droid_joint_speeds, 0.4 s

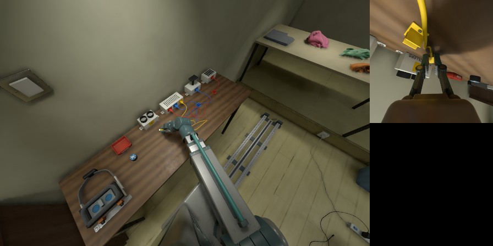R joints -68 81 28 28 34 -55 -84, 185 608 25, -25 60 -76, -70 -65 -28, 12. Torso joints 593. Base. Camera 4 218 768, 37 37 -85, 70 -71 0

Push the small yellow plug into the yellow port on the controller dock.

[-0.45, -0.04, -0.020, -0.020, -1.60, 0.54, 2.07, 1.00, 0.000, 0.000, 0.000, 0.000]
